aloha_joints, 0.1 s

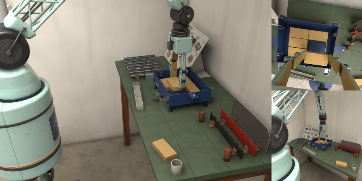R joints -18 47 106 1 28 14, 751 232 147, -1 0 -100, 5 -100 0, 109. Torso joints 227. Base. Camera 337 -987 795, 13 86 -49, 99 -17 -3
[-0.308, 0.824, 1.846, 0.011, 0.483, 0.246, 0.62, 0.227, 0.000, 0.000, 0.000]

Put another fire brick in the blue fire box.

[-0.301, 0.856, 1.855, 0.089, 0.423, 0.170, 0.57, 0.227, 0.000, 0.000, 0.000]
